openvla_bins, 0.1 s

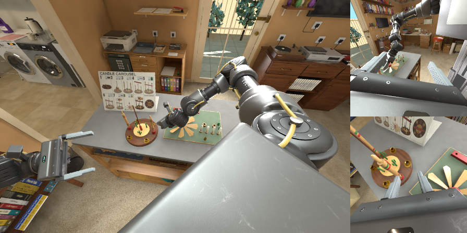R -83 28 782, -49 10 87, 71 -53 46, 46. L -281 113 413, 95 -19 25, 28 89 -37, 110. Base. Head -39 50. Camera 757, 0 -64 -76

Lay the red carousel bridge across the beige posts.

142 123 137 128 123 121 105 128 128 128 128 128 128 255 128 128 128 128 128
